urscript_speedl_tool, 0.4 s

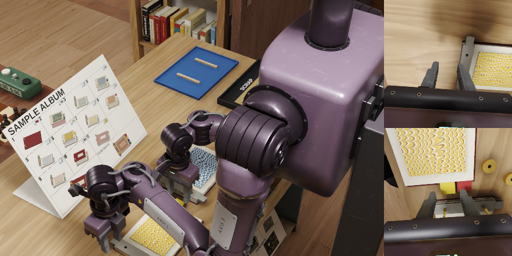R -40 1154 1052, 1 100 0, -83 0 56, 45. L -203 1106 850, 0 100 0, 56 0 83, 35. Base. Camera 1204, 0 65 76, 100 0 0

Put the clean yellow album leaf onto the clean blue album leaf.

speedl(in_tool([0.000, 0.001, 0.034, 0.00, 0.00, 0.00]), a=5) # right
rq_move(151) # right
speedl(in_tool([-0.001, 0.000, 0.000, 0.00, 0.00, 0.00]), a=5) # left
rq_move(174) # left
set_base([0.000, 0.000, 0.000])
